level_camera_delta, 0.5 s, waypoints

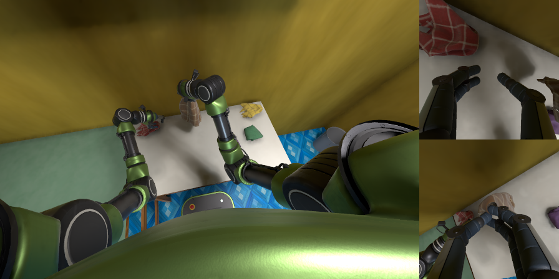R -104 498 481, -19 84 52, 94 30 -15, 0, tips 0 -3 145, 12 6 147, -12 -1 146. L -315 726 482, 11 94 33, 89 -24 39, 30, tips 0 24 145, 12 -23 146, -12 -23 147. Base. Head -11 63. Camera 853, 0 89 45, 100 0 0

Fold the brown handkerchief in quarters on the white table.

R531499502508478497500t500524485i500478488m500482490 L544490490483480468500t500500500i500500501m500500500 E500500
